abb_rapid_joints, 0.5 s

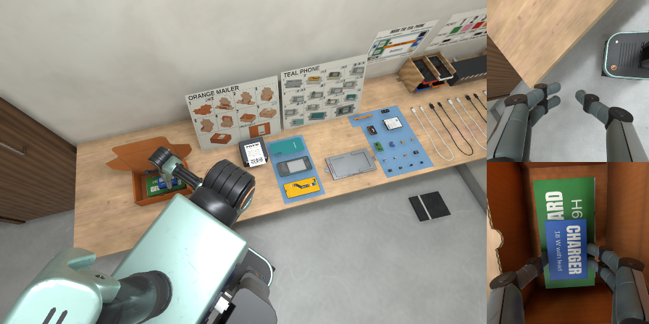R joints 1 2 100 8 -93 43, 451 -219 53, 13 12 -98, 75 -66 2, 52, tips 0 -35 145, 12 34 147, -12 34 146. L joints -17 40 130 48 -82 25, 380 265 166, 27 -28 -92, -96 -4 -27, 21, tips 0 20 146, 12 -19 146, -12 -19 147. Torso joints 863. Base. Camera -60 -129 1094, 24 -31 -92, -83 -56 -3
T_ROB_R: MoveAbsJ [0.8,1.7,100.3,8.3,-93.4,42.6], vmax, fine, tool0;
T_ROB_R: g_MoveTo 51.8;
T_ROB_R: Set_thumb [0.0,-35.1,145.4];
T_ROB_R: Set_index [11.5,33.8,146.7];
T_ROB_R: Set_middle [-11.5,33.8,146.4];
T_ROB_L: MoveAbsJ [-17.3,40.5,129.5,47.7,-82.1,25.5], vmax, fine, tool0;
T_ROB_L: g_MoveTo 21.4;
T_ROB_L: Set_thumb [0.0,19.9,145.5];
T_ROB_L: Set_index [11.5,-18.5,146.4];
T_ROB_L: Set_middle [-11.5,-18.5,146.7];
Set_torso [863.5];
Set_base [0.0,0.0,0.0];

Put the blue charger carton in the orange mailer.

T_ROB_R: MoveAbsJ [1.8,1.2,106.4,8.0,-100.4,43.5], vmax, fine, tool0;
T_ROB_R: g_MoveTo 75.3;
T_ROB_R: Set_thumb [0.0,-47.2,145.4];
T_ROB_R: Set_index [11.5,46.3,146.7];
T_ROB_R: Set_middle [-11.5,45.2,146.3];
T_ROB_L: MoveAbsJ [3.9,35.9,105.7,80.3,-84.0,14.0], vmax, fine, tool0;
T_ROB_L: g_MoveTo 26.2;
T_ROB_L: Set_thumb [0.0,22.4,145.4];
T_ROB_L: Set_index [11.5,-20.6,146.4];
T_ROB_L: Set_middle [-11.5,-20.6,146.7];
Set_base [0.1,0.1,0.0];
